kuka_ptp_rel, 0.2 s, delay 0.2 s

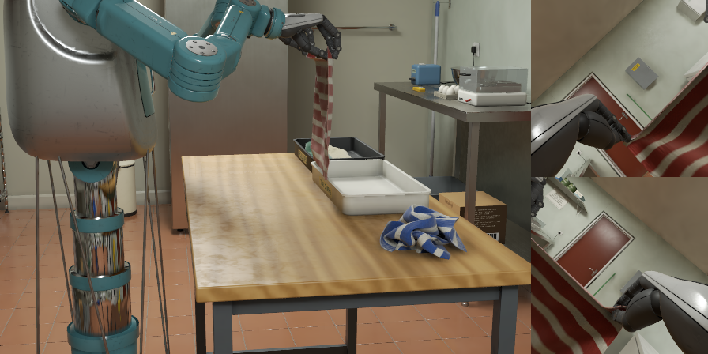R joints 54 43 -55 128 7 -72 61, 530 -136 349, 61 11 -79, 78 14 62, 0, tips 13 45 122, 17 54 125, 4 54 124. L joints 50 39 -51 128 2 -78 59, 530 142 349, 62 -6 -79, -78 7 -62, 0, tips 9 -51 121, 20 -39 121, 4 -56 128. Torso joints 459. Base. Camera 177 -1777 437, 12 97 -21, 99 -13 -1

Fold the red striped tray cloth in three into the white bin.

R: PTP_REL {A1 0.99, A2 -1.13, A3 0.24, A4 -3.75, A5 1.27, A6 2.13, A7 -1.19}
R: GRIP(0.5)
L: PTP_REL {A1 1.16, A2 -1.15, A3 0.29, A4 -3.75, A5 1.15, A6 1.97, A7 -1.11}
